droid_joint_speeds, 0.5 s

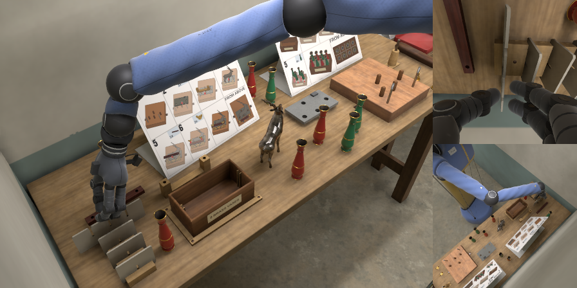R joints 75 4 -96 58 -53 2 -20, 913 241 922, 8 43 -90, -95 29 5, 12, tips 0 -18 176, 15 16 178, -15 16 178. Torso joints 891. Base. Camera 280 539 1748, 45 -56 -70, -81 -58 -5

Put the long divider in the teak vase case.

[-0.05, 0.01, -0.02, -0.01, 0.05, -0.03, -0.02, 0.93, 0.000, 0.003, 0.000, 0.000, -0.003, 0.000, 0.000, -0.003, 0.000, 0.000, 0.000, 0.000, 0.000]
